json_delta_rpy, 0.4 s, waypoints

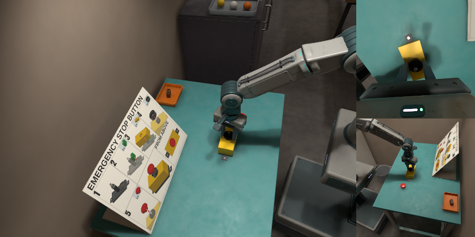R 537 252 70, 0 0 -100, 100 -5 0, 36. Base. Camera 349 816 893, 38 -52 -77, -87 -48 -11

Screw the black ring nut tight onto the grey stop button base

{"arm": {"position": {"x": 0.1, "y": 0.2, "z": -2.2}, "rotation": {"roll": 0.5, "pitch": -0.2, "yaw": -51.0}, "grip": 0.24}, "base": {"forward": 0.1, "left": 0.0, "turn_left": 0.0}}
